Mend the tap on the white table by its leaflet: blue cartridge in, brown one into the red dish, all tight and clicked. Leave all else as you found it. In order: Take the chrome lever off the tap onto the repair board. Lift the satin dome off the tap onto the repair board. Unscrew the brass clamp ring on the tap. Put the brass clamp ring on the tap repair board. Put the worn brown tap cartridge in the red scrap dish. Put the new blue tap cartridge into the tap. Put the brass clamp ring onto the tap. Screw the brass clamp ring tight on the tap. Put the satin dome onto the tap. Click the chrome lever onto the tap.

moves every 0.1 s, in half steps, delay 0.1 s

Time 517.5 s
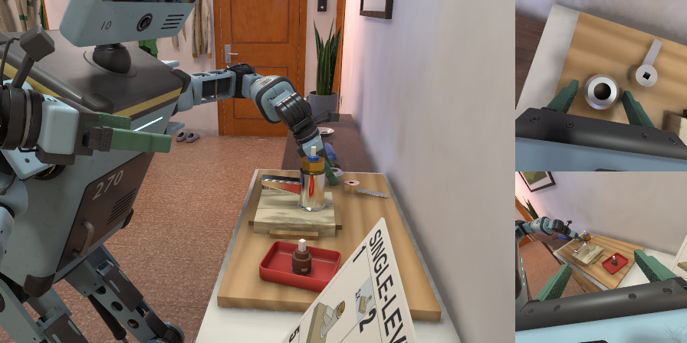C521 R465538383576529559561500421110e412596332 L551609521553584496492501400077e485554591

L501502498
hold
L500500500498500499460
L500500500498500499460
L500500500500500500460
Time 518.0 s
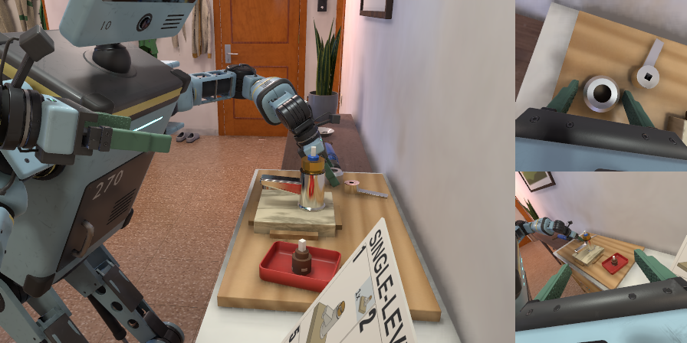C521 R465538383576529559561500421110e412596332 L551610521554584496492500400070e485554591

L500500500500500500460
L500500500500500500490
L500500500500500500490
L500500500500500500490
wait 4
L500488500
L500476500
L496456495e501482498
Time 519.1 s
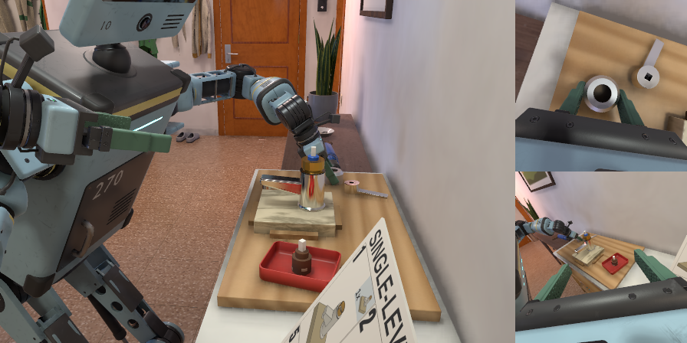C521 R465538384576529559561500421110e412596332 L551609521554584496492500400054e485554591

L491442488e504474498
L483430472e510474493
L473426459
L465424448500502500500
L460428444
